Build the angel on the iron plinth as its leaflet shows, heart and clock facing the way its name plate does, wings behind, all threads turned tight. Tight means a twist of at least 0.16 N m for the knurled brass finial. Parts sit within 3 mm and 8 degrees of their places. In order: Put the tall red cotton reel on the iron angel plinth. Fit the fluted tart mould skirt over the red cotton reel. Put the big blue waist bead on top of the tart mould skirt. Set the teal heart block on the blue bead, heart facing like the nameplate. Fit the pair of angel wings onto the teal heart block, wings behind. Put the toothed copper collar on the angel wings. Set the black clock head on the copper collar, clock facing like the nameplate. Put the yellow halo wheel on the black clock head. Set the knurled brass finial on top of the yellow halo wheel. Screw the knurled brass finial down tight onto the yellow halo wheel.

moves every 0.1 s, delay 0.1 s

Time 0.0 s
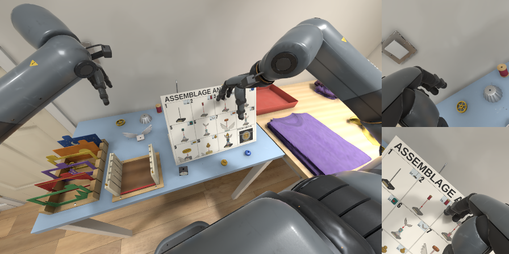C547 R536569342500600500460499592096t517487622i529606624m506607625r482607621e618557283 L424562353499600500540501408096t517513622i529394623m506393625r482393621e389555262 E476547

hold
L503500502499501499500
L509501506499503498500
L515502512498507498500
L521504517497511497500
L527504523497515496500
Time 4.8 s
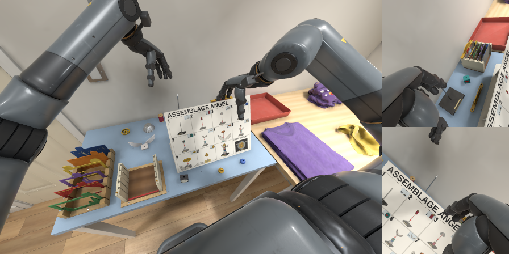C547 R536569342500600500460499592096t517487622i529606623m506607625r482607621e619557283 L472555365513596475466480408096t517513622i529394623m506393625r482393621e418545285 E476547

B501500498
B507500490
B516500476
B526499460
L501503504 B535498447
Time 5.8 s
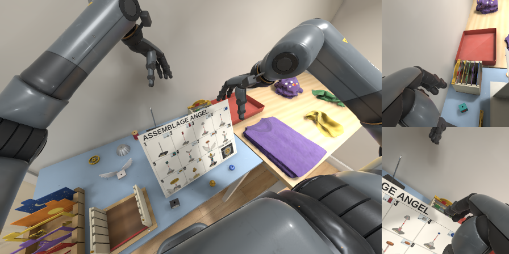C547 R536569342500600500460499592096t517487622i529606623m506607625r482607621e619558283 L473555366513596475466480408096t517513622i529394623m506393625r482393621e418545285 E476547

B543497437
B537498446
B530498457
B521499471
R499499497 L499498497 B511499486
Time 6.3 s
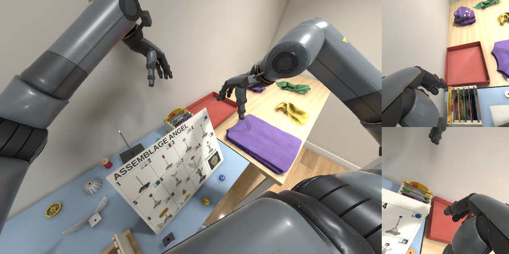C547 R536569342499600500460500592096t517487622i529606623m506607625r482607621e619558282 L473555365513596474466480408096t517513622i529394623m506393625r482393621e418545285 E476547

R498498497 L498498497
hold
hold
hold
hold
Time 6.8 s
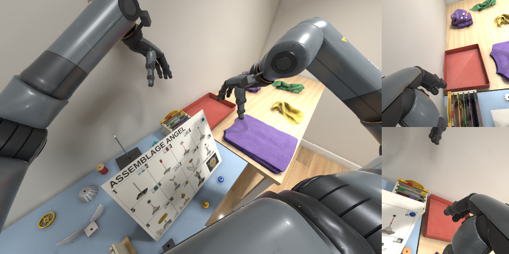C547 R536569342500600501460499592096t517487622i529606624m506607625r482607621e619557284 L472555366513596475466481408096t517513622i529394623m506393625r482393621e418545286 E476547

B500500500
Lm500508500r500502501
Lm500530495r502525501
Li500501500m500553475r505554485
Lm500551455r504559459
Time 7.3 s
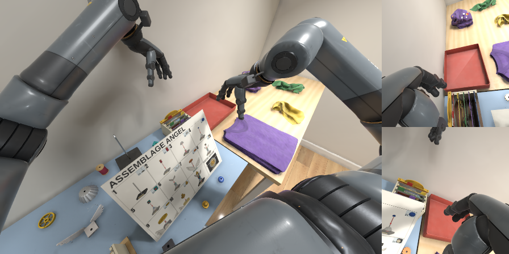C547 R536569342500600500460499592096t517487622i529606623m506607625r482607621e618557283 L472555366513596475466480408096t517513622i529394623m506405624r483400623e418545286 E476547

Lm500530458r502538447
Lm500509476
hold
Lm500500498r500500496
L499500499500499500500t500497501i499508502
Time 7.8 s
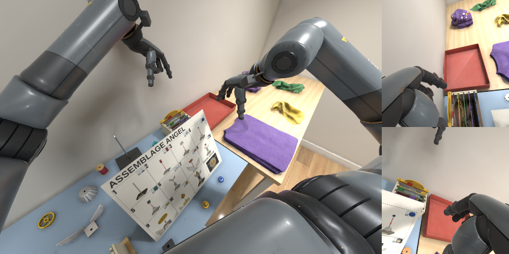C547 R535569342500600500460499592096t517487622i529606623m506607625r482607621e618557283 L472555366513596475466480408071t517513622i529395624m506456576r487460568e418545285 E476547

L496503496500496500500t500492502i499514502
L491507492500491500500t500488502i499515501
L486509486500486499500t500490501i499511500
L481511481500481499500t500489500i499510500
L476513475501476500500t500491500i499511500
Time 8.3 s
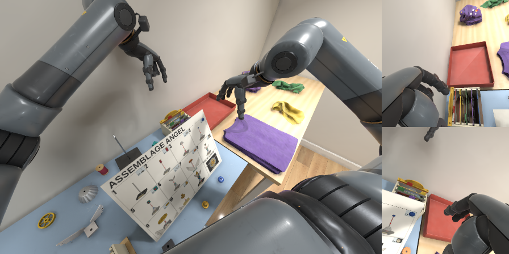C547 R535569342499600500460499592096t517487622i529606623m506607625r482607621e618557283 L469557362517596477478481404051t517502624i527412625m506456575r487460567e412549282 E476547

L472515470502473500500t500490500
L469516468502472501500t500490500
L466517467501470502500t500502500
L464519467501469502500t500493499i499512498m500500498r500500498
L463521469500469503500t500501500i500501500m500500499r500500499e475507468
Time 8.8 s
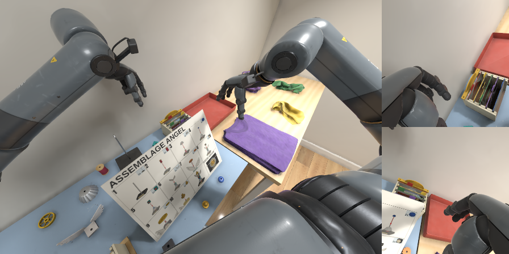C547 R536569342499600500460499592096t517487622i529606623m506607625r482607621e619557283 L454566347524597492527485405034t517489624i526422625m506456575r487460567e395559268 E476547

L462523471499470503500t500497499e477494469
L461525473499469503500t500495500i501500500e478487468
L462528475498469503500t500497500i500498500m500500501e482486471
L462531476498469502500e486485474
L464533478498469501500e489486477
